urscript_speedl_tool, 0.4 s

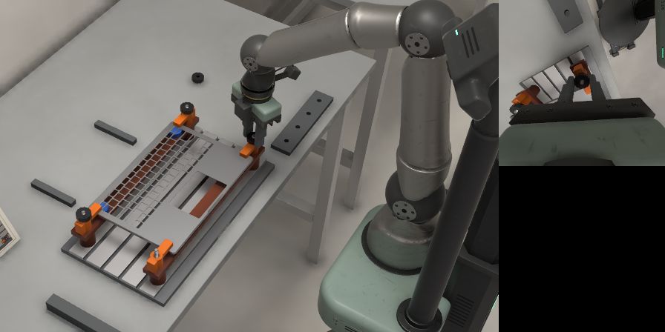R 73 1250 1264, 0 100 -1, 61 -1 -79, 29. Base. Camera 1349, 4 73 68, 100 -5 0

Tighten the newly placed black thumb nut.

speedl(in_tool([0.000, 0.001, 0.000, 0.01, 0.00, 1.30]), a=5)
rq_move(209)
set_base([0.000, 0.000, 0.000])
